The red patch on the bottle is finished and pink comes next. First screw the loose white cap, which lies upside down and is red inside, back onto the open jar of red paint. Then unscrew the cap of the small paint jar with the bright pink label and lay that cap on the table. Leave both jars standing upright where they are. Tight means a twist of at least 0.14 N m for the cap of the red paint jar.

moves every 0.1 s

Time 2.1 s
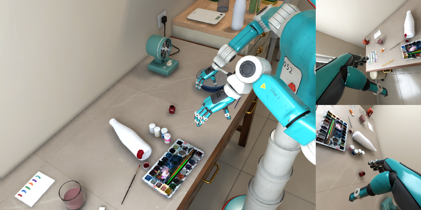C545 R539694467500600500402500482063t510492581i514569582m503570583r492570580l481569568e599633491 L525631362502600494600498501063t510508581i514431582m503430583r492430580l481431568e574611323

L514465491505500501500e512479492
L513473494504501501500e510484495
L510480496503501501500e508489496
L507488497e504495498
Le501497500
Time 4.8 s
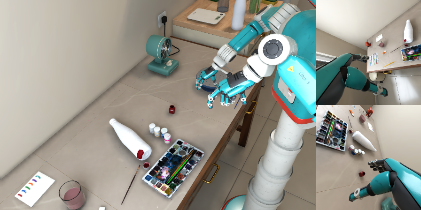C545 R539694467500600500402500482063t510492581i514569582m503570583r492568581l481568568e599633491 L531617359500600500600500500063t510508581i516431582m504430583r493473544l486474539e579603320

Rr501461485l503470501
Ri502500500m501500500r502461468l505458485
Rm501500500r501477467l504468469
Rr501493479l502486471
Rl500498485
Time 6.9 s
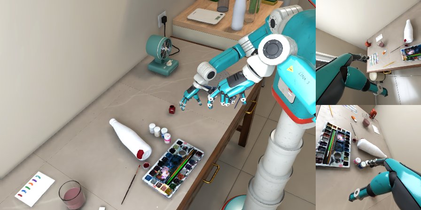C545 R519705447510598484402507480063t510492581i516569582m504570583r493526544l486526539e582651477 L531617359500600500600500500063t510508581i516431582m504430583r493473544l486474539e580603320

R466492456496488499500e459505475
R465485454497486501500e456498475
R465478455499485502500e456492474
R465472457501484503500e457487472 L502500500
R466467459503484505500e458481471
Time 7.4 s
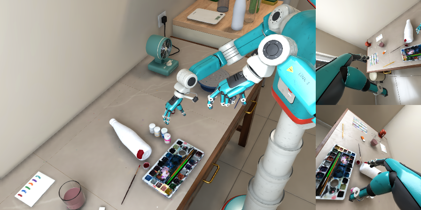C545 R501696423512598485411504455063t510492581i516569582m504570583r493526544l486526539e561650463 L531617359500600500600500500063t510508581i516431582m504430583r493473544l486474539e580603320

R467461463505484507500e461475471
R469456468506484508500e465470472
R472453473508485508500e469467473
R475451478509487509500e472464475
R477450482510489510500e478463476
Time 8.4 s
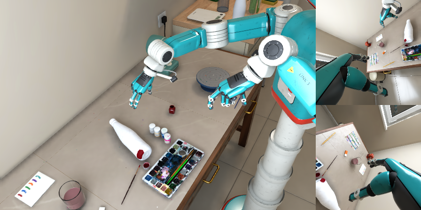C545 R476650404483597515434500425063t510492581i516569582m504570583r493526544l486526539e539617440 L531617358500600500600500500063t510508581i516431582m504430583r493473544l486474539e580603320

R496467500506498507500e498479488
R498475501505498505500
R500482502503499504500
R502490502502500502500
R503496502
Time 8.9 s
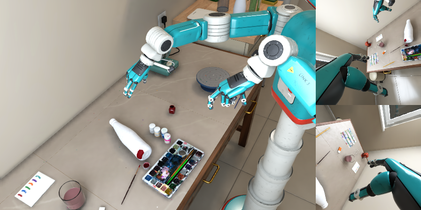C545 R473638403474594522436500423063t510492581i516569582m504570583r493526544l486526539e539610437 L531617358500600500600500500063t510508581i516431582m504430583r493473544l486474539e580603320

hold
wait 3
L501500501
R504503502 L501503501e496506502
R504507502e500510497 L502507501e495512502
R504511501e500515497 L502510502e495515502
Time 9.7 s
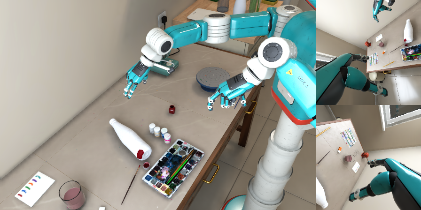C545 R473639403474594522436500423063t510492581i516569582m504570583r493526544l486526539e539611437 L531619358500600500600500500063t510508581i516431582m504430583r493473544l486474539e579605320

R504514501e499518497 L501513502e496518502
R504517502e499520497 L501516501e496521502
R503519502e499523498 L501520501e496524501
R504523502e499525498 L502523501e496527502
R504525501e499526498 L502525501e497526501
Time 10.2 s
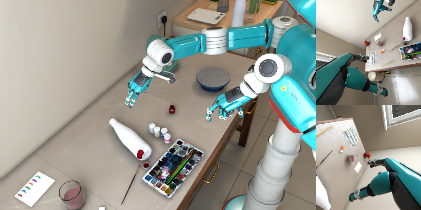C545 R473650403474594522436500423063t510492581i516569582m504570583r493526544l486526539e538623437 L531629358500600500600500500063t510508581i516431582m504430583r493473544l486474539e578617320

R504524501e499525498 L501524501e497525501
R503521501e499524498 L501521501e496524501
R503521502e499524498 L502521502e496525502
R503523502e499525498 L502522501e496526501
R503522502e499525498 L501522501e496525501
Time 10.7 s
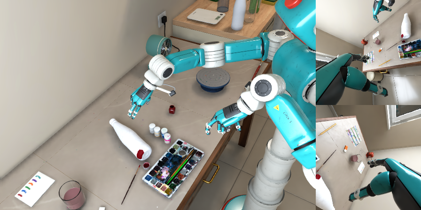C545 R473662403474594522436500423063t510492581i516569582m504570583r493526544l486526539e538636438 L531641358500600500600500500063t510508581i516431582m504430583r493473544l486474539e577630320

R503522501e499524498 L501522501e496524501
R504522501e499525498 L502522501e496525501
R503518501e499521498 L502518501e496522501
R503521502e499522498 L501521502e496523501
R503518502e499520498 L501518501e496521501
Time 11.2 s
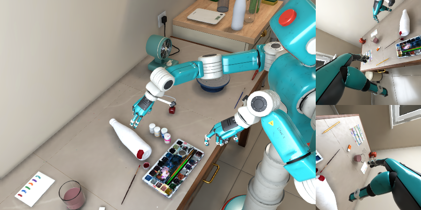C545 R473674403474594522436500423063t510492581i516569582m504570583r493526544l486526539e537649439 L531653358500600500600500500063t510508581i516431582m504430583r493473544l486474539e576642320

R503517502e499519498 L501517501e497519501
R503517501e498518498 L502516501e497518501
R503518501e498520498 L502518501e496521501
R503519501e498521498 L501519501e496522501
R503520501e498521498 L501520501e496522501
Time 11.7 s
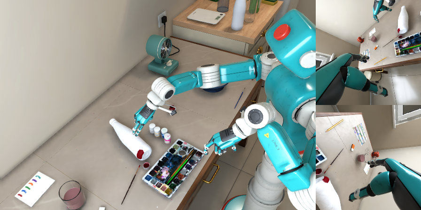C545 R473682403474594522436500423063t510492581i516569582m504570583r493526544l486526539e536660440 L531661358500600500600500500063t510508581i516431582m504430583r493473544l486474539e575653320

R503518501e498520498 L501518501500500499500e496521501
R503518502e498521498 L502518501e496521501
R502519502e498521498 L502519501e497521500
R502519501e498521498 L501520501e497522500
R502521501e498523498 L501521501e496523501
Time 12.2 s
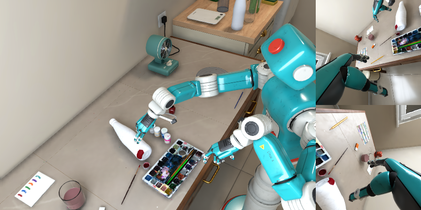C545 R473694403474594522436500423063t510492581i516569582m504570583r493526544l486526539e535671440 L531673358501600500600499500063t510508581i516431582m504430583r493473544l486474539e574664320

R503521501e498523498 L501520501e496523501
R503518501e498520498 L501517501e496521501
R502515501e498518498 L502515501e496519501
R502517501e497520498 L502518501e497521500
R502520501e497523499 L501521501e496523500
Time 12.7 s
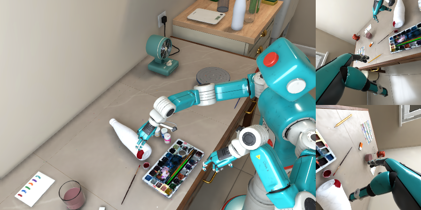C545 R473704403474594522436500423063t510492581i516569582m504570583r493526544l486526539e534683441 L531683358501600500600499500063t510508581i516431582m504430583r493473544l486474539e573675320

R502523501e498525499 L501523501e496525500
R502522501e498525499 L501521501e496525501
R503521501e498525499 L501521501e496525500
R503520501e498524499 L501520501e496524501
R502520502e498522498 L502520501e496523500
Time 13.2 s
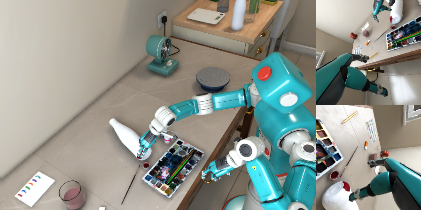C545 R473715403474594522436500423063t510492581i516569582m504570583r493526544l486526539e533696442 L531694358501600500600499500063t510508581i516431582m504430583r493473544l486474539e571687319

R502517501e498520498 L502517501e496520500
R502518501e497520498 L501518501e496520500
R502519501e497522499 L501519501e496522500
R502520501e497524498 L501520501e495524501
R502518501e497523498 L502519501e495523501
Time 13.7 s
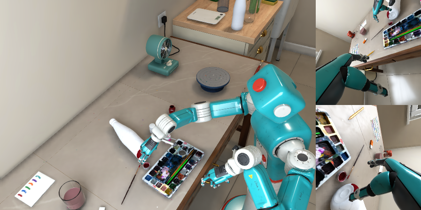C545 R473726403474594522436500423063t510492581i516569582m504570583r493526544l486526539e532708443 L531705358501600500600499500063t510508581i516431582m504430583r493473544l486474539e570698319

R502516501e497521498 L502516501e495522501
R502513501e497519498 L502513501500500501500e494519502
R502509501e497515497 L501509501e495515502
R502506501e498509497 L501506501e497510501
Re499504497 Le499505502
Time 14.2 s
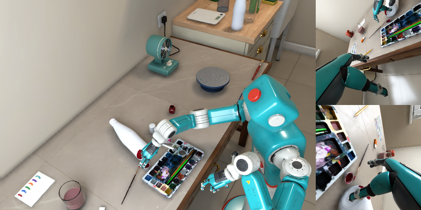C545 R473732404474594522436500423063t510492581i516569582m504570583r493526544l486526539e531717443 L531711358500600500600500500063t510508581i516431582m504430583r493473544l486474539e568707319

hold
hold
hold
R501505502t500507501i500493501m500491500
R499511504m500488500
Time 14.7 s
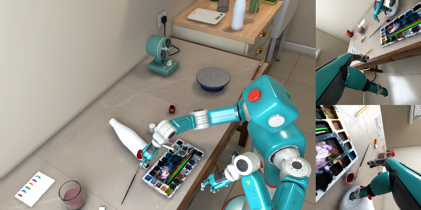C545 R473733404474594522436500423063t510493582i516568583m504568583r493526544l486526539e531718443 L531712359500600500600500500063t510508581i516431582m504430583r493473544l486474539e568707319

R497519506t500506500
R496525507t500504500i500496500
R497525506t500504500i500497500
R497520505t500504500i500497500
R498514504t500506500i500499500m500497500
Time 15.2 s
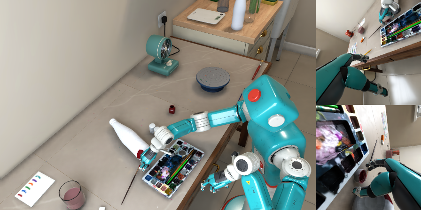C545 R470745406474594522436500423046t510503582i516559583m504558583r493526544l486526539e532723443 L531712359500600500600500500063t510508581i516431582m504430583r493473544l486474539e568707319

R500508503t501522498i499490500m500489498r500500498l500500499
Rt500508500i499497500m500496500r500500499l501500500
Rt500496500i500500499m500503500r500500501
Rt499488500m500507501r500500501l500500501
R501500501i501503499
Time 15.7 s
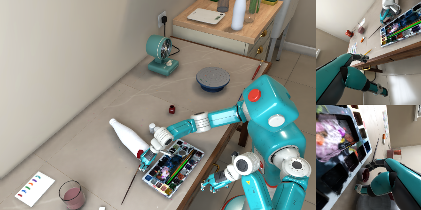C545 R470747407474594522436500423041t510506582i515557582m504557583r494526544l486526539e532724444 L531712359500600500600500500063t510508581i516431582m504430583r493473544l486474539e568707319

Rt500496500i501502500m500502500
Rt500499500
hold
Ri500501500
R503500501
R504500501
hold
R502499501i500500501
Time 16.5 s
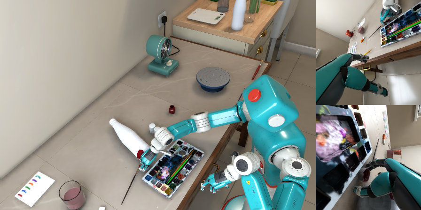C545 R471747407474594522436500423045t510504582i516559583m504558583r494526544l486526540e533724444 L531712359500600500600500500063t510508581i516431582m504430583r493473544l486474539e568707319

hold
Ri500499501
Rt500511500i500490500m500489500
hold
Rt500505500m500495500
Rt500504500i500495500m500497500
Rt501510498i500494499m500494498l500500499
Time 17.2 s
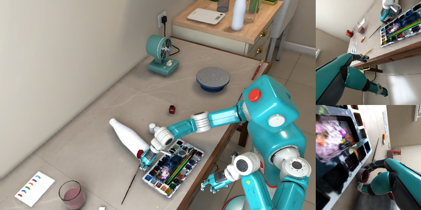C545 R471746407474594522436500423029t510512582i515550583m504550583r494526544l486526540e533724444 L531712358500600500600500500063t510508581i516431582m504430583r493473544l486474539e568707319

Rt503530488i499484495m499483494r500500498
Rt506542472i498475489m499476487l501500498
R502500501t505537478i498479492m499480490
Rt503529486i499484495m500485493r500500498
Rt502519493i500489498m500491497l501500498
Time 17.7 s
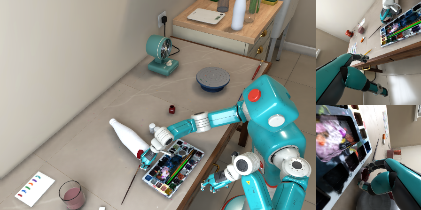C545 R471746407474594522436500423022t510516582i517548582m504546582r494526542l486526538e533724444 L531712359500600500600500500063t510508581i516431582m504430583r493473544l486474539e568707319

Rt501513496i498493498m500494498r500500498
Rt502511498i498495499m501496499r500500498l500500498
Rt502509498i498496499m501496499
Rt502505499i499498500m500498499r500500498e500496501
Rt501504499i499499500m500499499r500501499l500501500e498491504
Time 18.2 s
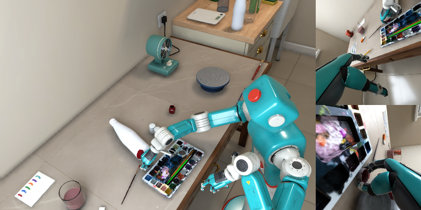C545 R471747407474594522436500423025t510513582i515548582m504547583r494526539l486526535e532724444 L531712359500600500600500500063t510508581i516431582m504430583r493473544l486474539e568707319

R501499501500500501500r500501500e497487506
Rt500509498i500496499m500496499e497485506
Rt500515496i500493498m500493498e497484505
Rt501523492i499488497m499489496r499501499l500501499e497484503
Rt502524492m499489496e498484502
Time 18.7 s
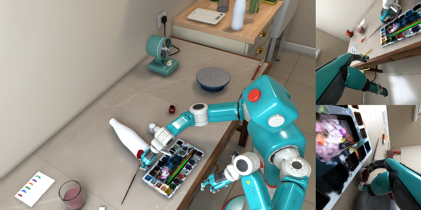C545 R470747407473594522436500423024t510514581i516548582m504547582r494527539l486527535e531716448 L531712359500600500600500500063t510508581i516431582m504430583r493473544l486474539e568707319

Ri498488497m500488496e498485500
Rt503519494i499489498m501490497r500501499l500500499
Rt502516496i499491499m501492498
Rt501512497i499493499m500494498
Rt501508498i499495499m500496499
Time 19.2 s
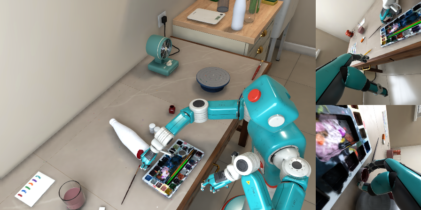C545 R470746407473594522436500423023t510514582i516548583m505547583r493529537l486527534e531712449 L531712359500600500600500500063t510508581i516431582m504430583r493473544l486474539e568707319

Rt501506499i499496499m500497499
R502498500t501504499i499497499r500499501l500500501 L501499501501498499500t500493501i500507501m500509500
R502494501i499498500 L500499504505494496500m500512500e498497501
R502486501t500508499i499497500 L498498507511489492500t500494500e498490502
R503473501t500514497i499494499m500495498 L496497510518483486500t500496500i500504500e498486502
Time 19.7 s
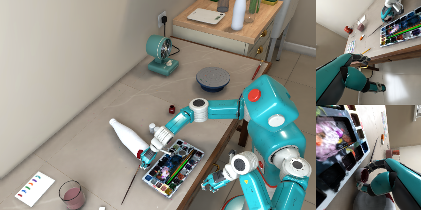C545 R470745407474594522436500423025t510513582i515549583m504547583r493528538l485527535e531711449 L530712360504600506600496506054t510502582i516437583m504439583r493473544l486474539e567705320

R505463500497500499500t501519495i499491498m499492497 L495497512522478483500t500495500i500503500e498485502
R510457500492502495500t501517495r500501499l501500499 L495498514524475482500i500503500e495491504
R518459499485505490500t501515496m500492498 L495498514525475482500t500496500i499500500m500502500e493500505
R528468498476508485500t501513497i499492498m500494498l500500499 L495498514525475481500t501481498i499508500m500509498r500500499l500500499e493503505
R535476498470509481500 L495498514524475481500t500496500i500501500m500502500r501500500l501500500e494505504
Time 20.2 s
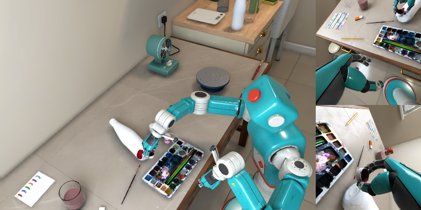C545 R478725406488599503430494428023t510514582i515548583m504546582r493529537l486527534e532703454 L527710368521580556580453537040t510493582i515441583m504445582r493474543l486474539e565701321

R538481498467510479500t500512498i499493499m500495499 L496499515524475481500t500503500i500501499m500497500r500500501
R539483498467511479500t500511498i500494499 L496499515524475481500r500500501
R539483497467511479500t500509498i500495499m501496499e515510528 L497499514524475482500i500499500
R539484497466511478500t501507498i500496499m501497499e518510528 L497499514524475482500m500499500
R539484496466511478500t501505499i499497499r500499501l501500501 L497499515525475481500
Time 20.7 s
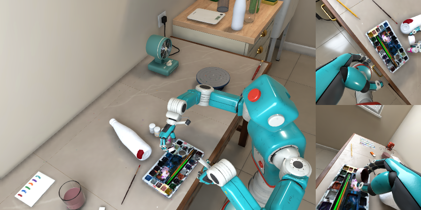C545 R498715404521582447414489450024t509513582i516548583m504547583r493529537l485527534e539708470 L524709376506540591540415535044t510496582i515442583m504442582r494474544l486474539e565705322

R539485496466510479500i499498500m500498500r500499502l501499502 L498499516525475481500
R538486496468510480500t501509499i499496500m500496499 L498499516524475482500
R532488497473508483500t501515497i499493499m499493498l500500501 L498499514521477483500
R522492497482505488500t501516496i499492498m500492497r500500499l500501499 L499499510517483487500
R512496498490502494500t501511498i499494499m500494498 L500500507511489492500
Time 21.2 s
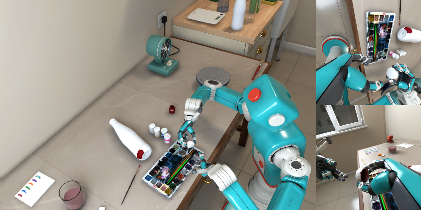C545 R515707402530537412405499468023t510514582i515548583m504546583r493528539l486527535e549712482 L521707384473503596503400504044t510496582i515442583m504442582r494474544l486474539e567711320

R506498499496501498500t501505499i499497499m500497499 L500500503505495496500
Rm500498499
Rt500505499r500500501l500499501
Rt500506499i500497500 L502499500
Rt500509498i500496499m500496499
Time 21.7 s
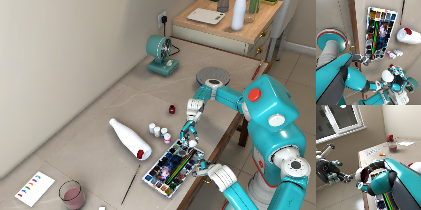C545 R516707402530534411405500468025t510513582i515549583m504547582r493528539l486527535e550712482 L521707385469500595500400500044t510496582i515442583m504442582r494474544l486474539e567711320

Rt501513497i500494499m500495499
R500500499r500500499l500501499
Rt501511497
Rt501510498r500500498
Rt500508498i499495499r500501499
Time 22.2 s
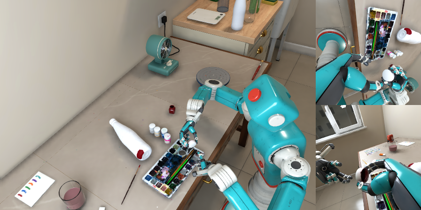C545 R516707401530534411405500468024t510514582i516549583m504547583r493528538l485527534e550712482 L521707385469500595500400500044t510496582i515442583m504442582r494474544l486474539e567711320

Rt500508499m500496499
R501499499t500507499
Rt501508499r500500501 L500500505501499501500
Ri499496500 L499500511503499501500
L498499519506499502500
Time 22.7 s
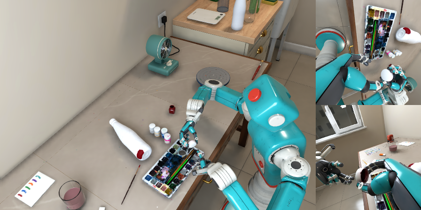C545 R516707401530534411405500468024t510513582i516548583m504547583r494528538l485527534e550712482 L520707387468498595501400498044t510496582i515442583m504442582r494474544l486474539e566711321

Rm500497499l501500501 L497498525507498502500
Rt501506499i499497499r500499500 L496498525506499502500
Rr500499501l500499501 L496499521504499502500
Rt500505499i500497499m500498499 L498499515
Rt500506499m500497499l500499501 L499499509501500500500
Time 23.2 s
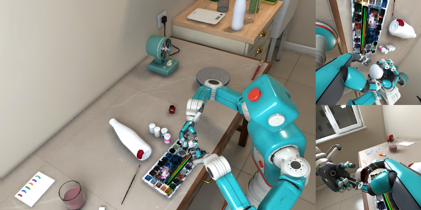C545 R516707401530534411405500468025t510513582i515549583m504547583r494527539l486527535e550712482 L517707398467489594504401490044t510496582i515442583m504442582r494474544l486474539e560713326

Rt500508499i500496500 L500498504
Rt500512497i499494499m500495498
Rr500501499l500501499
Rt500509498m500495499
Rt501507499i499495499m500496499 Lt500497500i500502500m500504500
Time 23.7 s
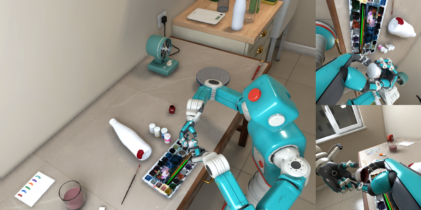C545 R516707401530534411405500468024t509514582i515549583m504547582r494528539l486527535e550712482 L517706399467489594504401489044t510496582i515442583m504442582r494474544l486474539e559713327

Lt500494500i500506500m500507500
Ri500496500m500497499 Lt501481498i500509500m500509499r500500499l500500499
Lt500496500i500504500m500505500l499500500
Lt500496500i500505500m500504501
Rt501506499i499497499m500498499r500499500 Lt501486496i499509498m500507499
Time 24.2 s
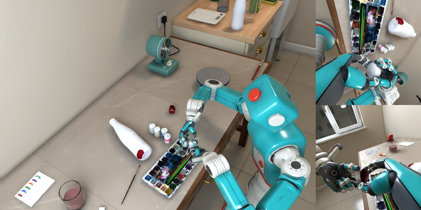C545 R516707401530534411405500468024t510513582i516549583m504547583r494528539l486527535e550712482 L517706399467489594504401489028t510487582i515449583m504450583r494474543l486474539e559713327

Rr500499501l500500501 Lt504466483i498520494m499517493r500500498l501500498
Rt501505499 Lt506458471i498525489m499522488
Rt501506499 Lt505463478i498522492m499518491
Rt501510498i500496499m500496499 Lt503468483i499520493m500516493r500500498l501500498
Rt501515497i500494499m500495499r500500499l501500499 Lt502475489i500516496m502512496
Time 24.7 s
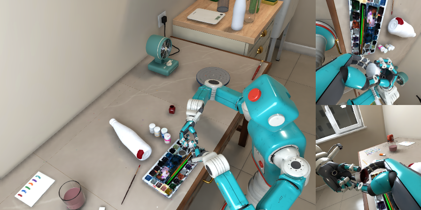C545 R516707401530534411405500468025t510512582i515548583m504547582r494527539l485527536e550712482 L517706399467489594504401489022t511484582i514451583m501453582r494474541l486474537e559713327

Rt501517496i500493499m500494499 Lt500482494i500511498m504508498r500500498
Rt501515496r500500498l500500499 Lt499487497i499508499m503505499r500500498l500500498
Rt501511498i499494499m500495499l500500499 Lt499492498i499506499m501503499
Rt501504499i499498499m500498499r500501500 Lt499493498i499505499m500502499r500499499
Rt500499500i500501500m500501500r500500501l500500501 Lt499494499i499503499m500501500l500499500
